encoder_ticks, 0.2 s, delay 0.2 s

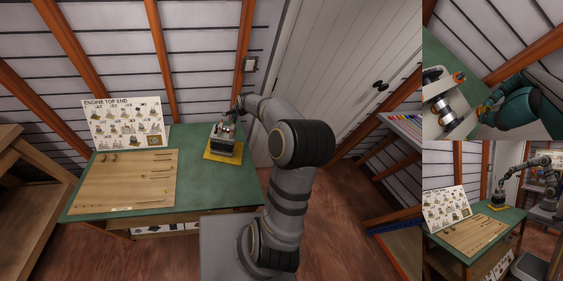R joints 11 21 13 96 -11 27 9, 582 4 230, -1 0 -100, 100 -3 -1, 1, tips 11 30 105, 15 50 105, 6 38 59. Torso joints 577. Base. Camera 17 154 746, 65 -4 -76, -6 -100 0
2178,2291,2193,3144,1922,2350,2151,1,11,30,105,15,50,105,6,38,59,577,0,0,2048

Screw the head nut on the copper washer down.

2177,2291,2193,3144,1921,2350,2151,8,13,24,105,12,55,106,6,38,58,577,0,0,2048
